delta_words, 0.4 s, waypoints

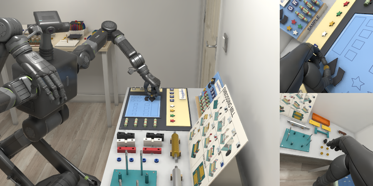R -293 419 867, 0 100 0, 89 0 -45, 96, tips 15 -12 123, 21 106 124, 4 106 125, -13 107 122, -28 104 102. L 52 803 1595, -1 100 0, -87 0 50, 4, tips 18 -33 107, 18 -58 108, 7 -45 63, -10 -43 57, -21 -42 52. Base. Camera 818, -1 44 90, 100 2 0

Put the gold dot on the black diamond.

R right 0 tipaway 0 L down 8 cw 1 close 4t500496498i500505497m500500500r500500499l500500500 B500500500
